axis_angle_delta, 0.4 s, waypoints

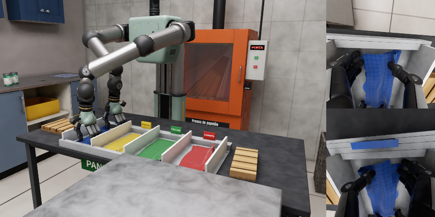R 465 48 24, 4 -11 -99, -19 97 -11, 50, tips 0 -21 145, 23 55 146, 0 47 147, -23 54 147. L 661 87 24, 1 -12 -99, 19 -97 12, 55, tips 0 25 145, 23 -54 146, 0 -47 147, -23 -55 147. Base. Camera 1318 1051 460, -77 -59 -25, -61 79 1

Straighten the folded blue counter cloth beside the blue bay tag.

right position: -0.1 -0.1 -0.1; rotation: -0.97 0.19 0.13 0.2; gripper: 5.1; thumb: 0.0 0.0 0.0; index: 0.0 -0.2 0.1; middle: 0.0 0.0 0.0; ring: 0.0 0.0 -0.1
left position: 0.1 0.0 0.0; rotation: -0.94 0.14 -0.31 0.2; gripper: 5.5; thumb: 0.0 0.0 0.0; index: 0.0 0.0 0.1; middle: 0.0 0.0 0.0; ring: 0.0 0.0 -0.1
base: 0.0 0.0 0.0
